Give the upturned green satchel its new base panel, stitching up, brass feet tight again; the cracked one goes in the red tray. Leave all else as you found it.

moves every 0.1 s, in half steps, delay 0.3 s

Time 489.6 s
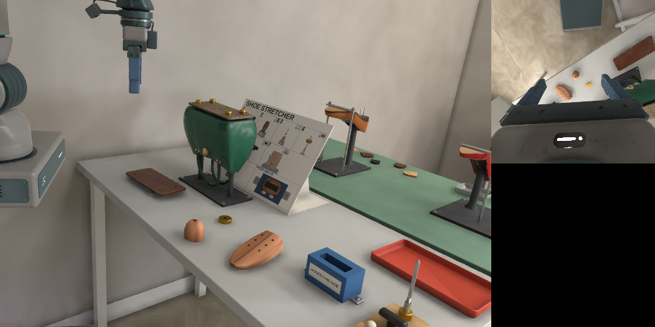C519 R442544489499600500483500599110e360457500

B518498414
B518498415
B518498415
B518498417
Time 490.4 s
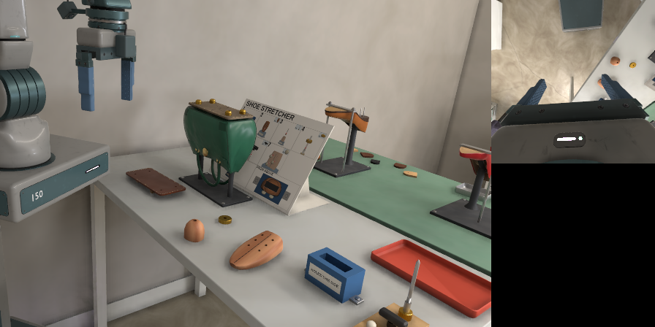C519 R441544442500600501532500595110e373457491

B514499436
B512499441
B511499447
B510499452
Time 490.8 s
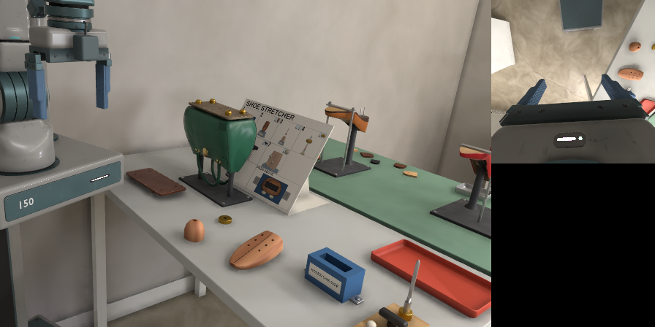C519 R433544422500600501552499585110e378457485

B508499460
R503500501 B506499468
B505499476
B504499484
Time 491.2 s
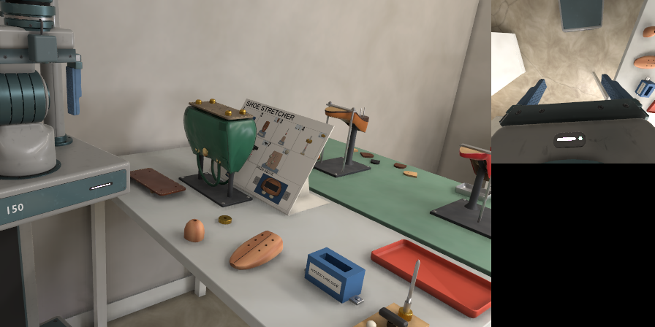C519 R424544409500600501565499576110e380457480

B502499492
B502499501
B506499511
B512499523
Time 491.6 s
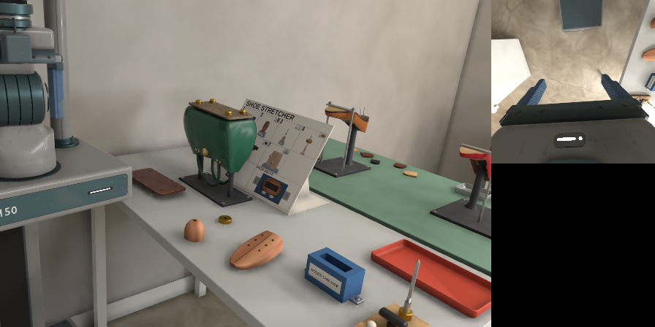C519 R420544404500600501571499571110e381457477

R504500499 B519500536
B525500547
R503500501 B530501558
B535502568
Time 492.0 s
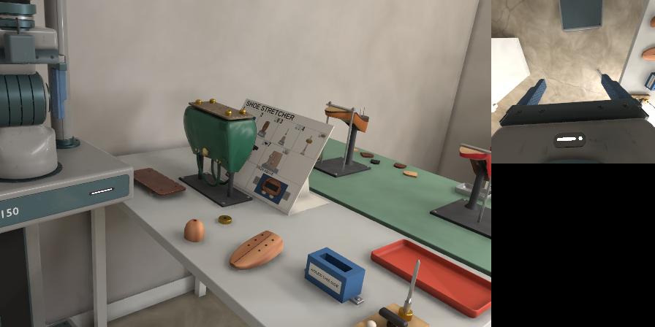C519 R422544403500600501570499571110e383457476

B539503577
R503500501 B543503581
B545504584
B547505588
